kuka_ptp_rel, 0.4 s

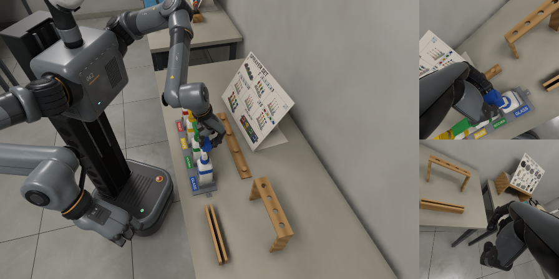R joints 98 128 -98 126 92 -52 20, 471 -468 1085, -1 0 -100, 100 -1 -1, 11, tips 17 27 107, 26 65 109, 6 44 74, -13 40 67. L joints 115 27 -101 88 103 -76 114, 562 -84 1021, -29 -18 -94, -76 -55 34, 20, tips 17 -27 123, 25 -62 125, 6 -63 124, -14 -43 56. Torso joints 644. Base. Camera 754 -623 1720, -21 61 -76, 95 32 0

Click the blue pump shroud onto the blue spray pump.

R: PTP_REL {A1 0.01, A2 -0.03, A3 0.07, A4 0.13, A5 -0.12, A6 -0.08, A7 0.20}
R: GRIP(11.3)
L: PTP_REL {A1 0.84, A2 -7.89, A3 -1.53, A4 -7.20, A5 -0.39, A6 -7.55, A7 -3.39}
L: GRIP(5.1)
